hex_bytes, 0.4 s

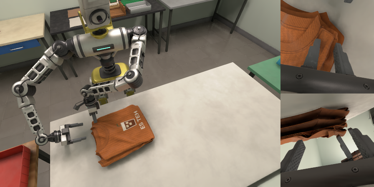R -391 844 398, 84 38 39, -42 0 91, 90. L -327 838 475, 3 93 -37, -44 34 83, 26. Base. Camera 912, -3 78 63, 100 4 0

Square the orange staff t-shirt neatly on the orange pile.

8008008008008008002E78077DD78C78D80880CC31800800800
